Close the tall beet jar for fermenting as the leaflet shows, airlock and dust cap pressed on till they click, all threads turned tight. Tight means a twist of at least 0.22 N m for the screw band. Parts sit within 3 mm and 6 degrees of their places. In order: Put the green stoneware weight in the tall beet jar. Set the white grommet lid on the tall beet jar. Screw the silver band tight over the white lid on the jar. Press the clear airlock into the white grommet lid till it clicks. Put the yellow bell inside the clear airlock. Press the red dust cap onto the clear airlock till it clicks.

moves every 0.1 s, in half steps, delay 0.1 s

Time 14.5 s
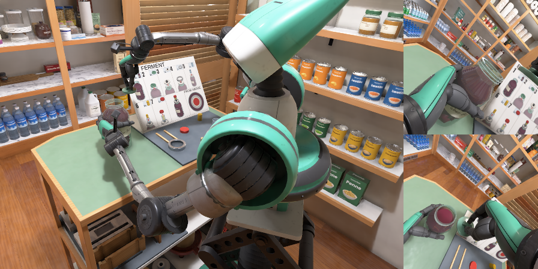C531 R430597499501600500426500567001t515536625i516558626m507545563r489543556l478542551e526554518 L422632494524518595597500475096t515509624i521383616m504388622r487387618l472391599e482634373

R445510473499490502500
R465520483
R484516495500500503500
R494506501
hold
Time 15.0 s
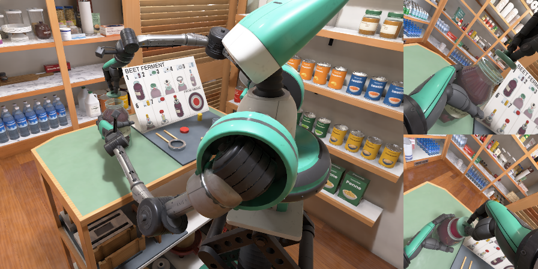C531 R421599495500600500423500563001t515536625i516558626m507545563r489543556l478542551e519555513 L422632494524518595597500475096t515509624i521383616m504388622r487387618l472391599e482634374

hold
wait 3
R504498501
hold
hold
hold
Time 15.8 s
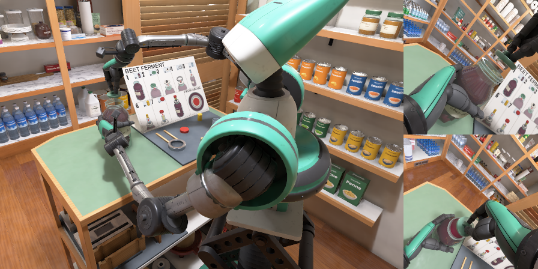C531 R421600495500600500423500563001t515536625i516558626m507545563r489543556l478542551e520555514 L422632494524518595597500475096t515509624i521383616m504388622r487387618l472391599e482634373

R500514497
R499526494
R499530494
R501522498
R503520500
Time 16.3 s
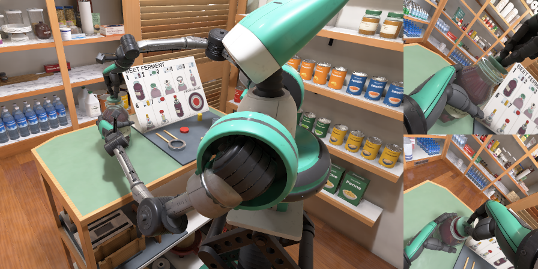C531 R421605494500600500423500563001t515536625i516558626m507545563r489543556l478542551e519557514 L422632494524518595597500475096t515509624i521383616m504388622r487387618l472391599e482634373

R502518501
R500520500 Lt500494502m500507502
R500522500
R502522501
R502518501
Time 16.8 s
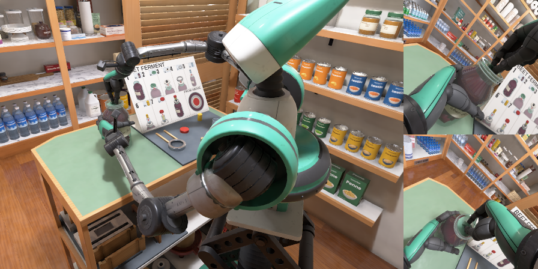C531 R421611494500600500423500563001t515536625i516558626m507545563r489543556l478542551e519559514 L422632494524518595597500475096t515511623i521383616m504388623r487387618l472391599e482634374

R502514501
R500510500
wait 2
R503502500t501506498i501494498
R503500500t500501500i501500500
R502498501t500499500i500501500
R500494500t500498500i500502500
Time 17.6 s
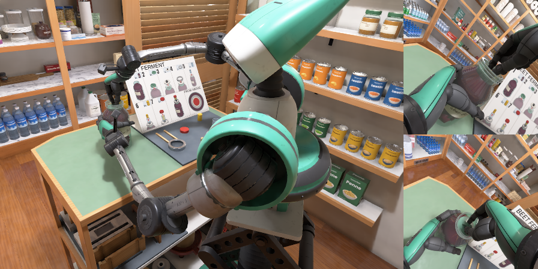C531 R421613494500600500423500563002t515535625i516558626m507545563r489543556l478542551e519560515 L422632494524518595597500475096t515511623i521383616m504388623r487387618l472391599e482634373

R500482500t500498500i499502500
R500468500t500497500i499502500
R503458500t500497500i499503500m500500502r500499502l500499501
R503458500m500498504r500498504l501498503
R502470501m500500506r501497505l501498506
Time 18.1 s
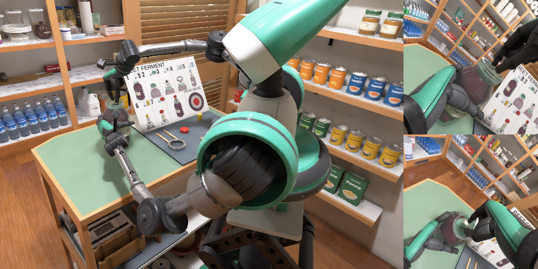C531 R421606494500600500423500563007t515531625i515562626m507545564r490543557l478541552e519557514 L422632494524518595597500476096t515510623i521383616m504388623r487387618l472391599e482634373

Rm500500505r500499506l500499504
Rm500500504r500500504l500500502
Rm500500502r500501503l500500502
Rm500499504r500500502
Rt500496501i500506501m499499507r500499501
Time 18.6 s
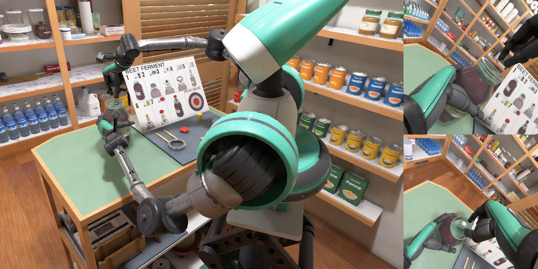C531 R421603494500600500423500563008t515530625i515563626m507544570r490541563l478540556e519557514 L422632494524518595597500476096t515510624i521383616m504388623r487387618l472391599e482634373

Rt500483502i502519502m499502523r500499501
Rt500468501i505532501m498523544r500499501l501500501
Rt501466499i505531499m499555547
Rt500472496i506525496m500554531r500500501
Ri505513496m502538509l500499501
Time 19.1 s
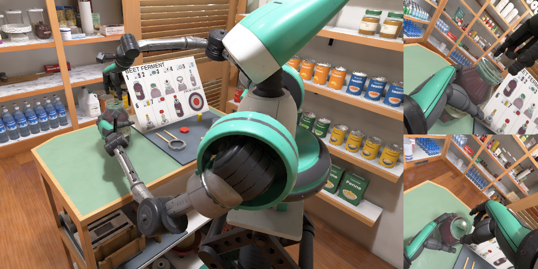C531 R421603494500600500423500563073t515498626i520596627m504576623r490540565l479540559e519557514 L422632494524518595597500476096t515510624i521383616m504388623r487387618l472391599e482634373

Rm502519500
hold
hold
R509474504t500503501i500499500m500494500
R521454511t500509502i500493500m500489500
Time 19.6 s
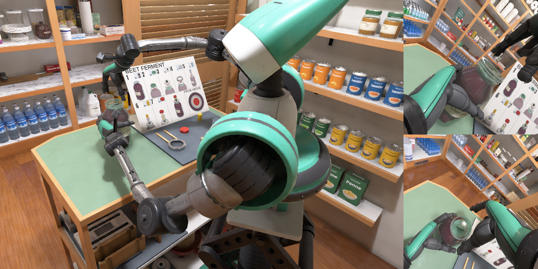C531 R421603494500600500423500563096t515488623i524601626m507606626r490540566l478539559e520556514 L422632494524518595597500476096t515510624i521383616m504388623r487387618l472391599e482634373

R551460526t500511501i500492499m500489499
R578482540t500512501m500489500
R594496549t500510500i500493499m500488500
R597502551498502499500t500510500i500489500m500488500e590514546
R598506550t500510500i500487500m500488500e595516540
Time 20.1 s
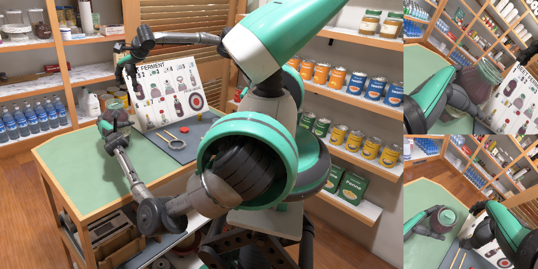C531 R438597503499600500423499564071t515503625i523590625m506587625r490540566l478539559e538557525 L422632494524518595597500476096t515510624i521383616m504388623r487387618l472391599e482634373

R598510550500502497500t500510500i500488500m500488500
R600514551t500509500i500488500m500489500
R598520553498502499500t500509500i500495500m500495500
R598524550498504499500t500509500i500495500m500497500
R596526549t500502500m500497500
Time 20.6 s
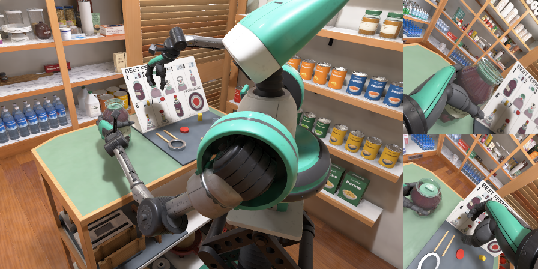C531 R464600516499600499424500565041t515517625i523573625m506573625r490540566l478539559e565568531 L422632494524518595597500476096t515510624i521383616m504388623r487387618l472391599e482634373

R594530549501502498500t500500499m500499500
R594532549501502498500t500502499m500499500
R594536549t500503500m500501500
R593538546498504499500
R590542546e594568453
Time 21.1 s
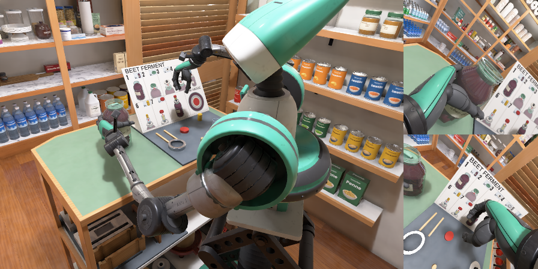C531 R487608527499600500425499567035t515521624i523571625m506571625r490540566l478539559e587581528 L422632494524518595597500475096t515510624i521383616m504388623r487387618l472391599e482634373

R590542546e587568443 Lt501494502m500506501l499502501
R590542546501502498500e580560435
R590542546e575550429
R587548544498502499500e566542427
R586552546e556534427
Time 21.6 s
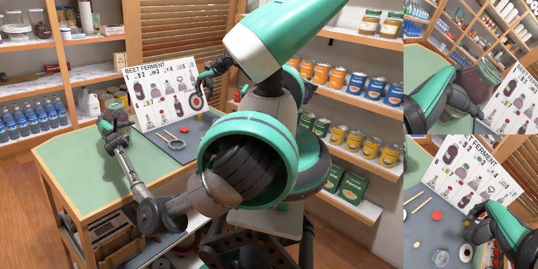C531 R511619539499600500427500568034t515522625i523571625m506572625r490540566l478539559e610597512 L422632494524518595597500475096t515511623i521383616m504388623r487387618l472392599e482634373

R583558543500502500500e556512427
R576564538e558478434
R564568531500502500500e546454452
R549570525e534452468
R531560516501502498500e519458485
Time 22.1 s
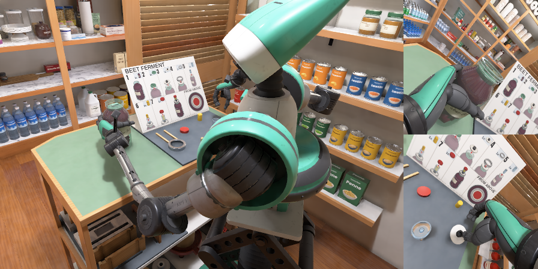C531 R533637550499600499428500570034t515522625i523571625m506572625r490540566l478539559e625594493 L422632494524518595597500475096t515511623i521383616m504388622r487387618l472392599e482634373

R515548507e508466499
R506526502e503478502
R502510501
hold
hold
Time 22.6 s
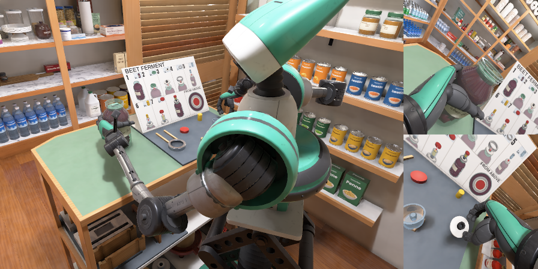C531 R536645552500600500429500570034t515522625i523571625m506572625r490540566l478539559e626590493 L422632494524518595597500475096t515511623i521383616m504388622r487387618l472392599e482634373

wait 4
R500500500
hold
hold
R495516504e497488510
R491534506e490476523 Lt500493502r500504501l501501501
R492540504e489472524
R497536500e491474518
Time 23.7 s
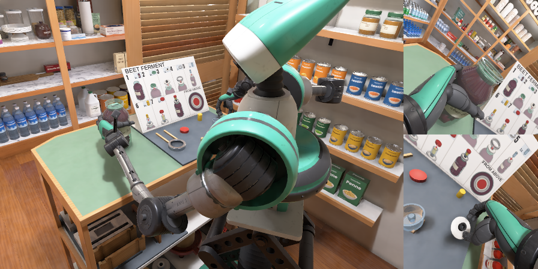C531 R534650552500600499429501570034t515522625i523571625m506572625r490540566l478539559e625586496 L422632494524518595597500475096t515511623i521383616m504388623r487387618l472392599e482634373

R500528500e495476514
R502518501e496484509 Lr500502501
R502508501e500490503
R503506500
Lm500507502r500504501
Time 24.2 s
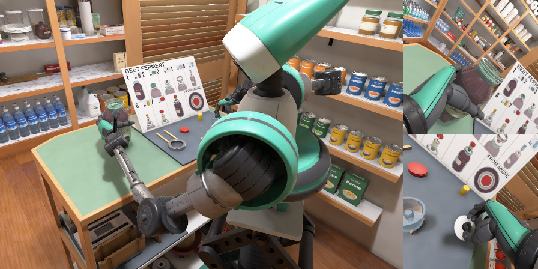C531 R534655552500600500429500570034t515522625i523571625m506572625r490540566l478539559e624582499 L422632494524518595597500475096t515511623i521383616m504388622r487387618l472391599e482634374

hold
Rt500503500i500498500m500497500
R503502500t500505500i500495500m500495500
R503500500e498488503
R502500501t500506500i500495500m500495500e496488505
Rt500506500i500495500m500495500
Rt500501499i500495500m500495500
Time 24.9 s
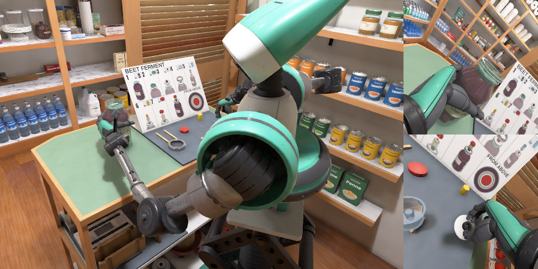C531 R534655552500600499429500570025t515526625i523566625m506566625r490540566l478539559e624580499 L422632494524518595597500476096t515510623i521383616m504388623r487387618l472391599e482634373

Ri500495500m500495500
Ri500499500m500495500
Rm500495500
Rm500495500
Ri500499500m500499500
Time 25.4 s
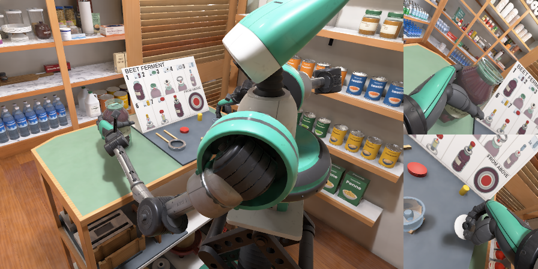C531 R534655553500600500429500570019t515526624i524563626m506559626r490540566l478539559e624580499 L422632494524518595597500476096t515510623i521383616m504388623r487387618l472391599e482634373

Rt500504500i500497499m500498499
R500496500t501509498i499495498m500497498r500500497l501501498
R500476500e501482498
R500452500t501509498i499495499m500496498r500500497l501501497
R497428498r500500497l501500498
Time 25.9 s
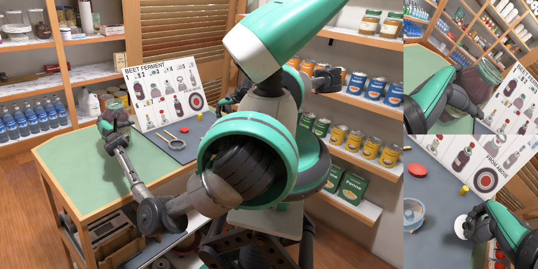C531 R534651552500600500429500570017t515528624i523561625m507557625r490540563l479540558e624577498 L422632494524518595597500476096t515510624i521383616m504388623r487387618l472391599e482634373

R491410496t500507499r500500497l500500498e506486489
R482400491t500508499r500500497l500500498e504494495
R471398485500498500500t501510498r500500497l500500498e494496508
R459402478t501511497i500494498m499496498l500501498e486496522
R448410473499498502500t502511497m499495498r500501497l500501498e476500535
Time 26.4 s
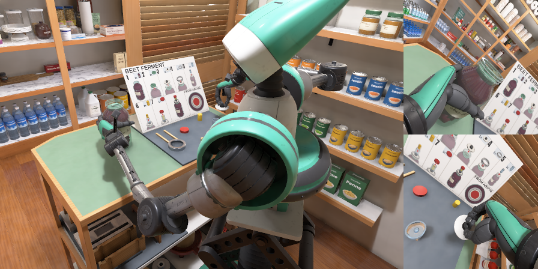C531 R529627550500600500428500570016t515528624i523561625m507557625r490540559l479540554e624575499 L422632494524518595597500476096t515510624i521383616m504388623r487387618l472391599e482634373

R436420469499498502500i499494498l500501498
R425432463500496500500l500501498
R417446457
R411458455m500497499r500501499l500501499
R408470452500498500500
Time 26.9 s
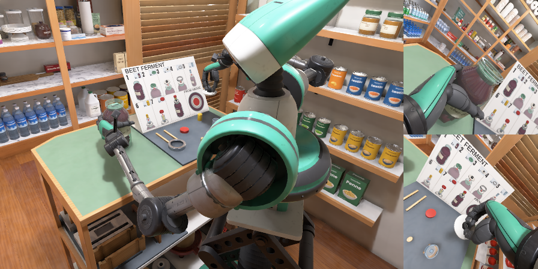C531 R510608540500600500427500568015t515528624i524561625m506556625r490541557l478541551e610574515 L422632494524518595597500476096t515510624i521383616m504388623r487387618l472391599e482634373

R405478450
R404482451500498500500i499493498r499502499
R404486451500496500500
R405486450
R403486449
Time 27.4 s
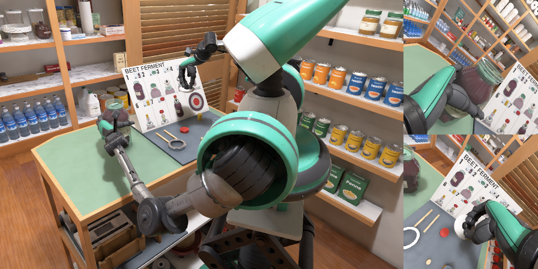C531 R484603527500600500425500566015t515529624i524561625m506557625r490543556l478542551e581576530 L422632494524518595597500476096t515510624i521383616m504388623r487387618l472391599e482634373

R403488449500498500500
R403488449e380506506
R405486450500498503500e388494495
R405484450500498503500e393490486
R405486450502496501500
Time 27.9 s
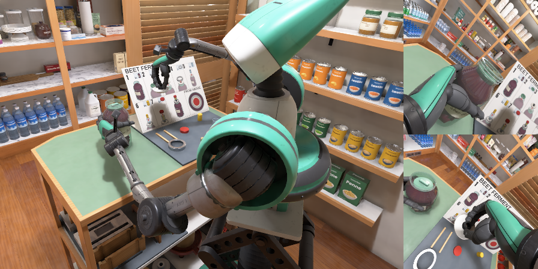C531 R458599514500600499424500565015t515529624i524561625m506557625r490543556l478542551e549577531 L422632494524518595597500476096t515510624i521383616m504388623r487387618l472391599e482634374

R405488450
R405488450
R406488451
R411494455499498502500
R422500460
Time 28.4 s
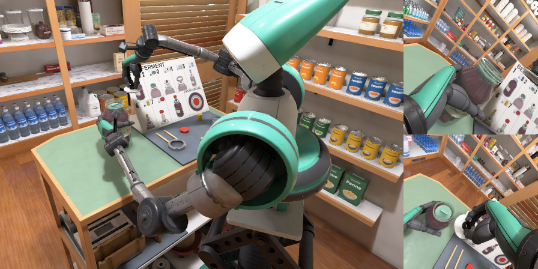C531 R432596500501600500423501564015t515529624i524561625m506557625r490543556l478542551e522574520 L422632494524518595597500476096t515510624i521383616m504388623r487387618l472391599e482634373

R443512472
R465522483
R486518495
R497506500
R502500501500500503500
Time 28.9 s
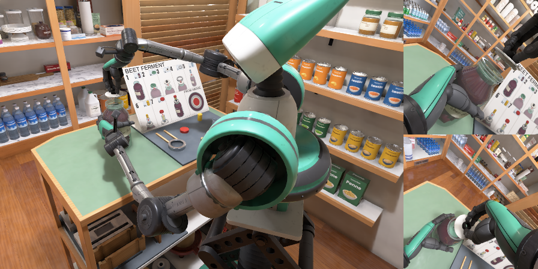C531 R421600495500600499423501563015t515529624i524561625m506557625r490543556l478542551e515575515 L422632494524518595597500476096t515510624i521383616m504388623r487387618l472391599e482634373

hold
hold
R498514499
R495526496
R497530498
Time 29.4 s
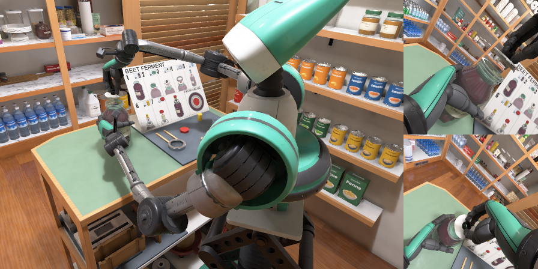C531 R421601495499600499423500563015t515529624i524561625m506557625r490543556l478542551e515575515 L422632494524518595597500476096t515510624i521383616m504388623r487387618l472391599e482634373

R500524500
R502520501
R503516500
hold
R500502500
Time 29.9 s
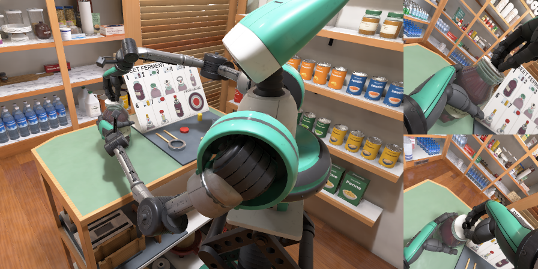C531 R420608494499600499423500563015t515529624i524561625m506557625r490543556l478542551e516578515 L422632494524518595597500476096t515510624i521383616m504388623r487387618l472391599e482634373

hold
hold
R502498501t502508498i499494498m500498499
R502496501t501503500i500498500m500499500
Rt500499500i500501500m500501500 Li499502501m500506501r501504502l499502501
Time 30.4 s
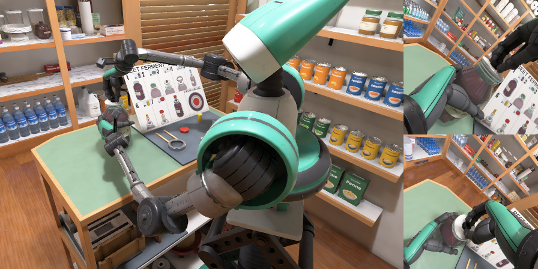C531 R420608494499600499423500563016t515528624i524561625m506557625r490543556l478542551e516578515 L422632494524518595597500476096t515510624i521383616m504388623r487387618l472391599e482634373

R502492501t500499500i500502500
R503470500t500498500i500502500m500502500
R508448499500498500500t500498500i500502500m500503500 Li500501501r500506502
R536446500500490500500t500495500i500506500m500508500r500499501l500499501
R568460504501480498500t500490500i499511500m500516500r500499502l500500503
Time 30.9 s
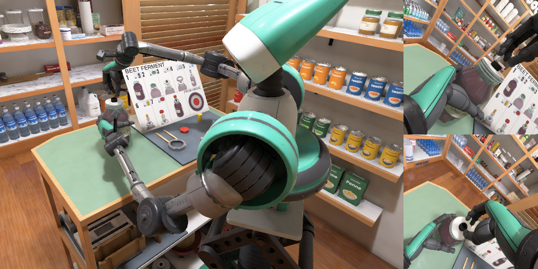C531 R423599494499600500421500561023t515525624i524565626m506561625r490543556l478542551e517575516 L422632494524518595597500476096t515510623i521383617m504388623r487388619l472392599e482634374

R592486505500472500500t500485500i499515500m500519500r500498506l500499504
R602510505498466499500t500483500i500517500m500520500r500499504l501498506
R599532503498464499500t500482500i500518500m500519500r501497504
R592544502498462499500t500483500i500518499m500519500r500499505l501499502
R584550502500462497500l500500502
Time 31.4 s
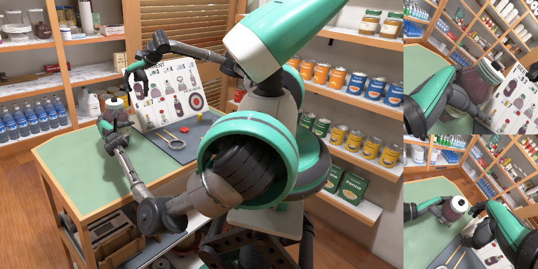C531 R447602495499600500406499535074t515501625i524591626m506590625r490539562l478540558e541579529 L422632494524518595597500476096t515510623i521383617m504388623r487388619l472392599e482634373

R579554502500462497500t500495500
R576558503498460499500i500502500
R573562503498460499500r500500501l501500501
R573566503498462499500
R572572502498462499500l501499501
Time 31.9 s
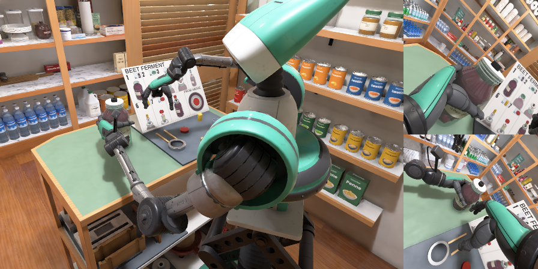C531 R467618495500600500400500500086t515496625i524597625m506597625r490540566l479540559e568580532 L422632494524518595597500476096t515510623i521383617m504388623r487388619l472392599e482634373

R569580502498464499500
R562586502498468499500
R549586502498474499500
R534580501498482499500
R520566503 Li500502501r500505502l501501501
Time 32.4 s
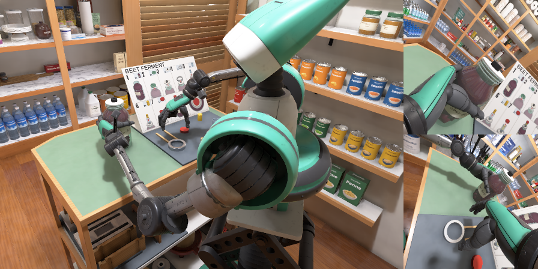C531 R481640495500600500403500474086t515496625i524597625m506597625r490540566l479539560e584578529 L422632494524518595597500476096t515510623i521383617m504388623r487388619l472392599e482634373

R510548500500498500500
R504526501
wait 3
R500500500
hold
hold
